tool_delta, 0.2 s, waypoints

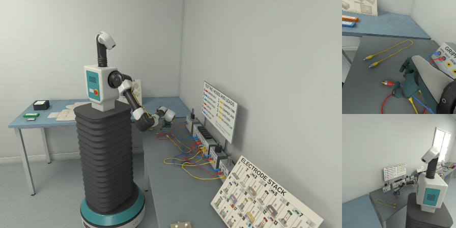R -45 793 1668, -40 91 11, 28 0 96, 19, tips 17 22 107, 17 69 107, 6 44 74, -10 40 66, -21 39 60. Base. Camera 846, 1 37 93, 100 -4 0

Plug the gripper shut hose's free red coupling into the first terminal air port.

R500495491506495486496t500502500i500497500m500500500r500500500l500500500 B500500500
